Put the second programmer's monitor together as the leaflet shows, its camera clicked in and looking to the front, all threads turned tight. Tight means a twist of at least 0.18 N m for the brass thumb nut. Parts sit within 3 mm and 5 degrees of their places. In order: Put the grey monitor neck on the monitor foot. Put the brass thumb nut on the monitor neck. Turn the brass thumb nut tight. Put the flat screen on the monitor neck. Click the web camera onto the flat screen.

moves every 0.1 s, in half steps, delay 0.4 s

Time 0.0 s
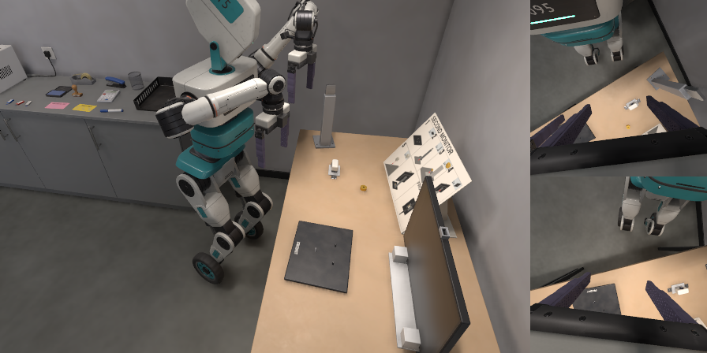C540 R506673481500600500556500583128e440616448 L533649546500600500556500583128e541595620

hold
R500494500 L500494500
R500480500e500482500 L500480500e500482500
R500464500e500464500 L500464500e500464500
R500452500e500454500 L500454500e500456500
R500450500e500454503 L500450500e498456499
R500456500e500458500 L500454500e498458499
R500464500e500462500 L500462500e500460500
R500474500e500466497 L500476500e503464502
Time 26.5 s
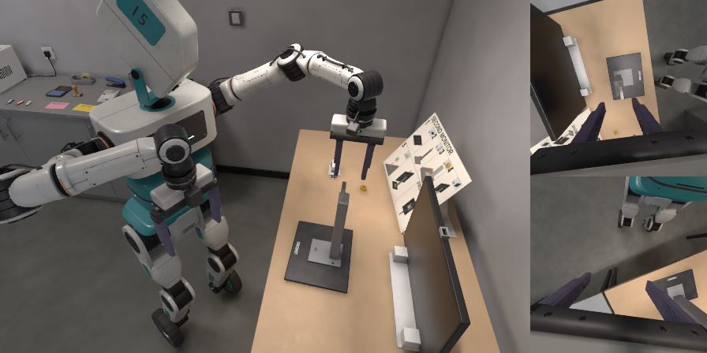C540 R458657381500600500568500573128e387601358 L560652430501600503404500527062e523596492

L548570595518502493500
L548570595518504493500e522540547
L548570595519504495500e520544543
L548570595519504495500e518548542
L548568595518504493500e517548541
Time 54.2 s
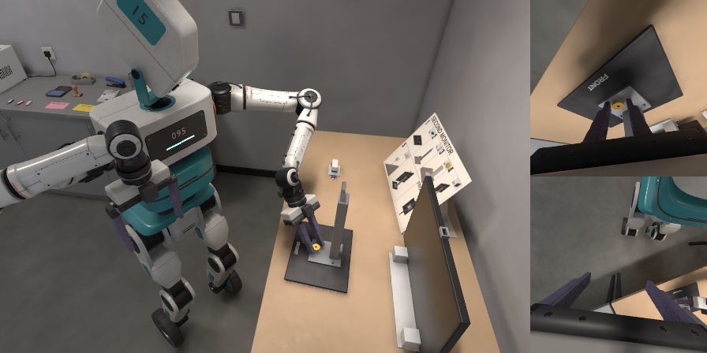C540 R434656384500600500568500573128e365605357 L542731427541584464566500575036e538645516

L500500507501402498500
L498500506500402500500e457520424
L496500505500402500500
L498500503501406498500
L498500503500410497500
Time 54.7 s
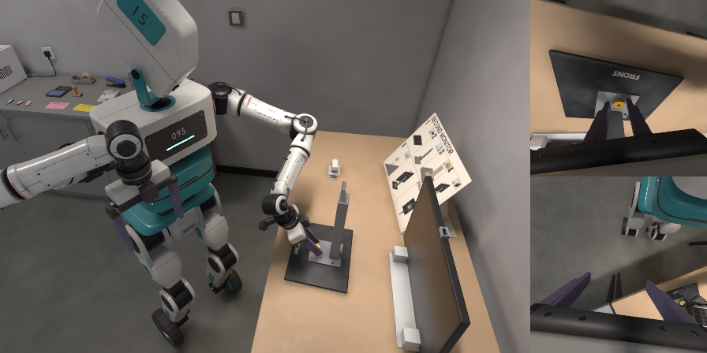C540 R434656384500600500568500573128e365605357 L543731428553584512478500597036e531654488

L498500503498426499500
L499500502498448499463
L502500501500472497500
hold
hold
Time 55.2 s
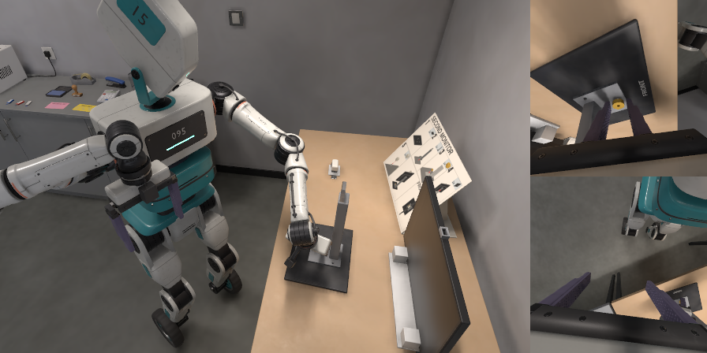C540 R434656384500600500568500573128e365605357 L542731429522584550409499542036e518658468

hold
hold
hold
L500500500500512500500
L502500501500528500500
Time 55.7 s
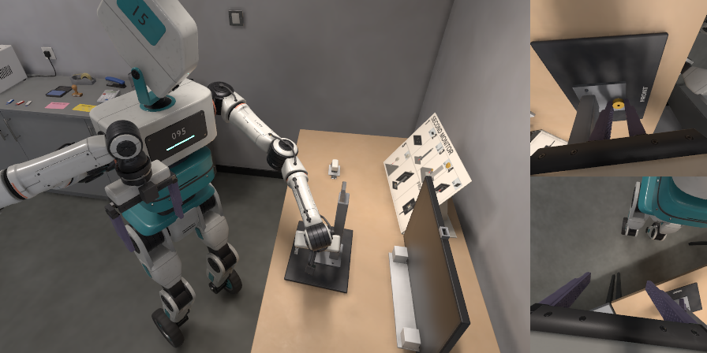C540 R434656384500600500568500573128e365605357 L541731429510584554402500518025e513658463

L503500500500552500500e535498537
L506500499500574500500
L506500499500588500500
L505500496502592501500e545484562
L505500496502594501500
L504500495502596501500
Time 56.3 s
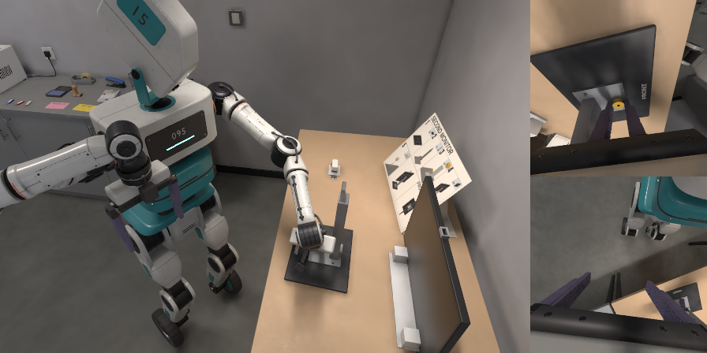C540 R434656384500600500568500573128e365605357 L542731429522584550408500539025e518658468

L504500495502598501500e541472582
L504502495502598501500
L501502496502596501500e530466596
L501502496502596501500
L500502497503598500500
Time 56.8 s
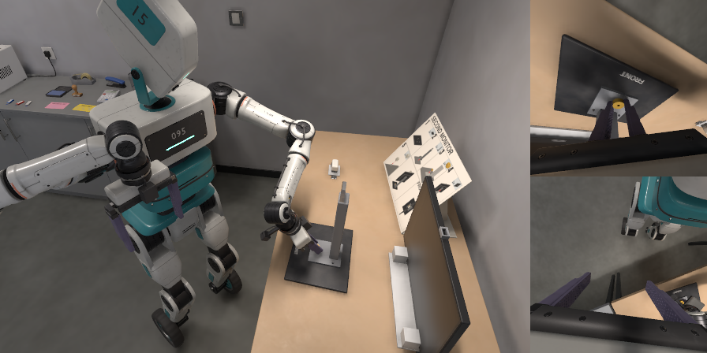C540 R434656384500600500568500573128e365605357 L543731428553584514473501596025e530654487

L498502496503598500500e506466598
L497502498503590500500e501460571
L497502500502574501500e501450538
L497504500502566501500
L497504500501558498500
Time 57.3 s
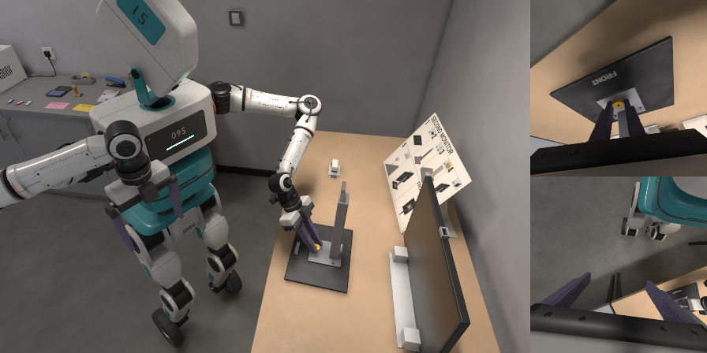C540 R433656384500600500568500573128e365605357 L542731427543584466562500578025e538646515

L497502500501546498500
L499502502501540498500
L500502500501538498500e500508503
L500502500501538498500
Re500498500 L499502502501538498500e499544512
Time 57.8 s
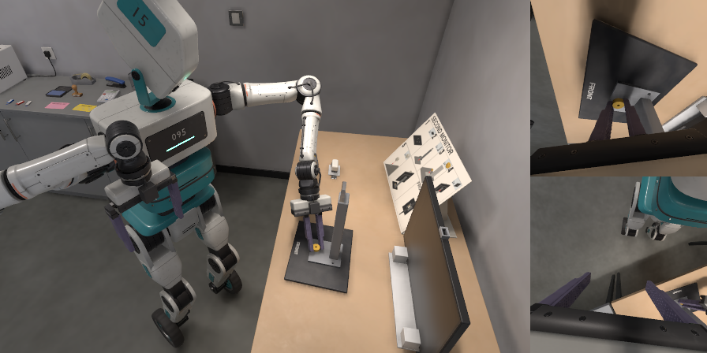C540 R434656384500600500568500573128e365605357 L541731426510584446598500518025e538634526

L499502502501538498500
L499502502500530500500
L502502501500516500500
L502502501
hold
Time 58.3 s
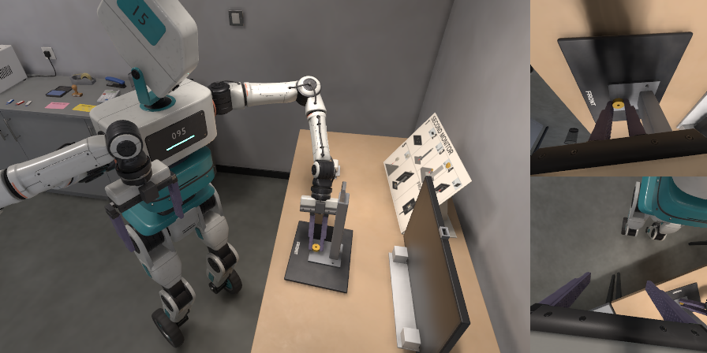C540 R434656384500600500568500573128e365605357 L541731426489584447598500481025e537637527

hold
L502502501500498500512
hold
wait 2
L501498498500492500500
L502498497500478500500
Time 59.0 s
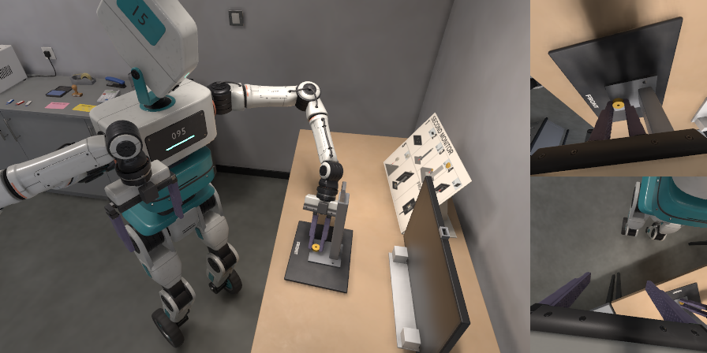C540 R434656384500600500568500573128e365605357 L541731426482584448594500467025e537641527

L504500498501464498500
L503500500501458498500
L503500500500456500500
L502500501499454502500e502496501
L500500500500454500500
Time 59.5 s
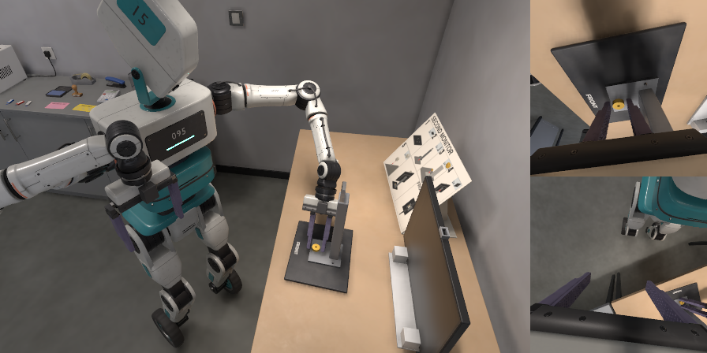C540 R434656384500600500568500573128e365605357 L541731427486584447597500474037e537640527

L503502500500448500500
L506498499500440500500
L507500500500436500500
L506500499498424499500
L504500501498410499500e499536422
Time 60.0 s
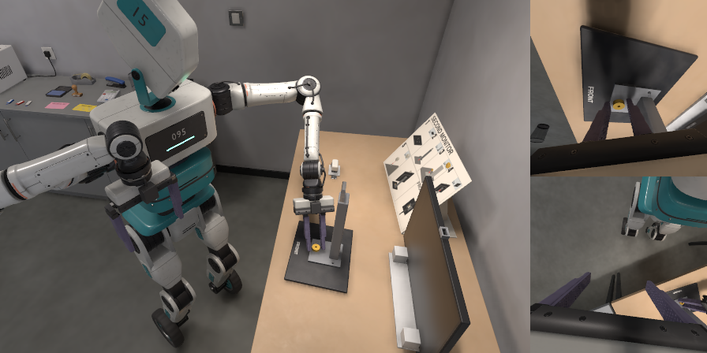C540 R434656384500600500568500573128e365605357 L541731427508584447599500515037e537636528

L503498502500402500500
L504500505500400500500e487532392
L502502507500400500500
L502498507501400498500
L500500507501400498500e462528401
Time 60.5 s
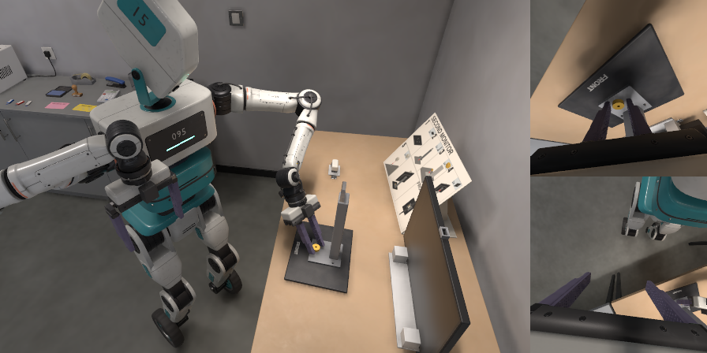C540 R434656384500600500568500573128e365605357 L542731427540584463568500573037e538646518

L498500506500400500500
L498498506500402500500
L496500505500402500500
L498500503500406497500e452508431
L498502503501410498500
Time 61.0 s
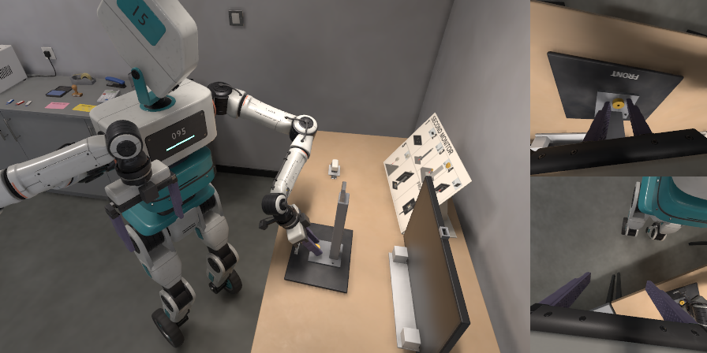C540 R434656384500600500568500573128e365605357 L543731428553584511480500598037e531655489

L499500502498424499500
L498500503498446499463
L502500501500470497500
hold
hold
